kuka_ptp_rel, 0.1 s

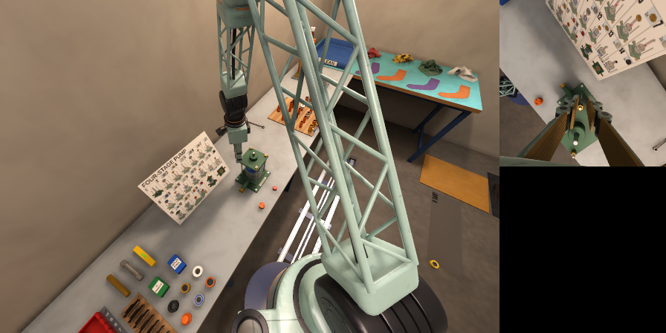R joints -22 45 119 -1 16 -78, 642 244 1017, -1 -1 -100, 99 17 -1, 22. Torso joints 342. Base. Head -2 55. Camera 52 208 1761, 58 -2 -82, -4 -100 0

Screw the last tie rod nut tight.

PTP_REL {A1 0.28, A2 -0.03, A3 0.29, A4 -0.17, A5 -0.22, A6 -0.12}
GRIP(21.9)
